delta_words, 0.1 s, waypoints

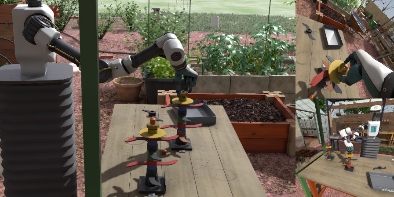R 155 547 1765, 0 100 0, 59 0 81, 26, tips 16 18 124, 14 74 125, 6 44 64, -9 41 57, -22 40 51. Base. Camera 788, 0 31 95, 100 -1 0

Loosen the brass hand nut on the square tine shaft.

R down 1 near 1 cw 20 open 4t500497500i501504500m500499506r499500503l501500504 B500500500
